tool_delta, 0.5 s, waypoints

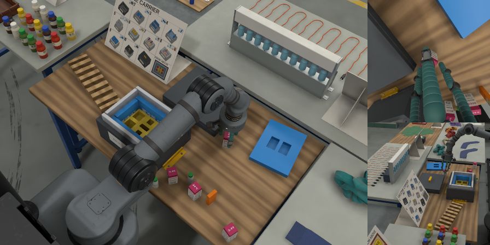R 204 1283 866, 3 99 16, 86 5 -50, 58. Base. Camera 1345, 1 81 59, 100 -2 0

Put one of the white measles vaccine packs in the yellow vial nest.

R506501497495482485495 B500500500
